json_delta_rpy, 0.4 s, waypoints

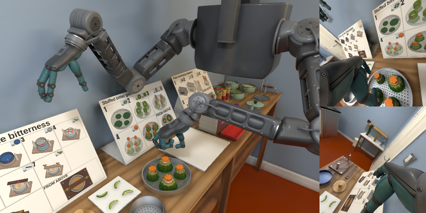R 622 -264 1224, 0 0 -100, 100 0 0, 96, tips 15 -12 123, 21 106 124, 4 106 125, -13 107 122. L 371 -62 971, -1 1 -100, -68 73 1, 29, tips 16 -17 107, 16 -77 108, 7 -43 73, -10 -40 65. Camera 888 315 1427, -71 -58 -40, -63 77 0

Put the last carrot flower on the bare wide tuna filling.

{"right": {"position": {"x": -0.3, "y": -0.3, "z": 0.3}, "rotation": {"roll": -0.1, "pitch": 0.0, "yaw": 0.0}, "thumb": {"thumb_x": 0.0, "thumb_y": 0.1, "thumb_z": 0.0}, "index": {"index_x": 0.0, "index_y": -0.1, "index_z": 0.0}, "ring": {"ring_x": 0.0, "ring_y": -0.1, "ring_z": 0.0}}, "left": {"position": {"x": 32.4, "y": 49.7, "z": 2.0}, "rotation": {"roll": -0.4, "pitch": -0.2, "yaw": -0.4}, "grip": 0.29, "thumb": {"thumb_x": -0.5, "thumb_y": 0.5, "thumb_z": 0.0}, "index": {"index_x": -0.1, "index_y": 0.5, "index_z": 0.3}, "middle": {"middle_x": 0.0, "middle_y": 0.1, "middle_z": 1.4}, "ring": {"ring_x": 0.0, "ring_y": 0.1, "ring_z": 0.3}}}
